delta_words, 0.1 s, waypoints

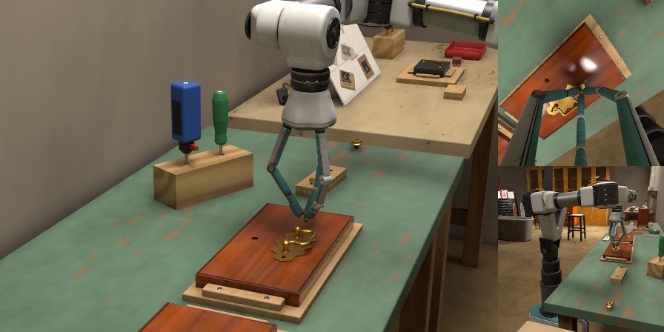R 96 513 1239, 0 100 0, 100 0 -4, 7, tips 0 -10 199, 10 5 199, -8 4 199. Base. Camera 1428, 0 33 94, 100 -1 0

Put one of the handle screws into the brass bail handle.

R down 9 near 2 tipaway 0 close 7t500502500i496497499m503498499 B500500500
